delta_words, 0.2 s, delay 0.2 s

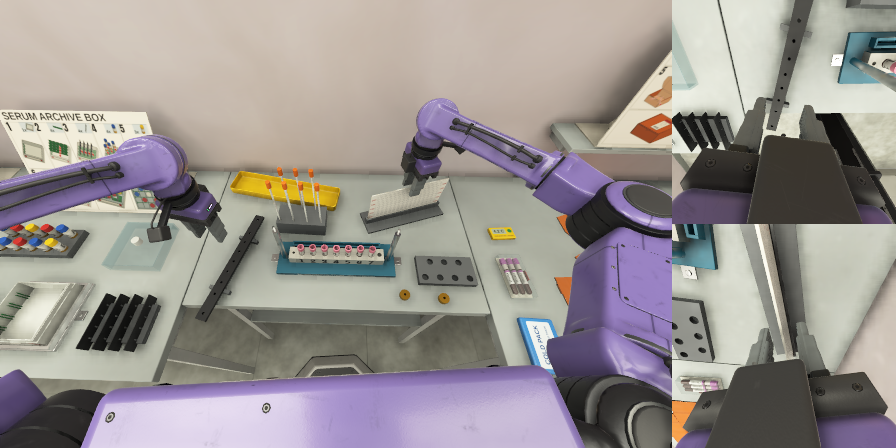R 213 515 473, 0 100 0, -29 0 96, 32. L -287 476 295, 0 100 -1, 97 0 -23, 44. Base. Head -3 56. Camera 648, 0 83 56, 100 0 0

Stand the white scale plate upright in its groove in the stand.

R down 5 tipaway 0 L down 47 near 1 cw 3 B500500500 E500500
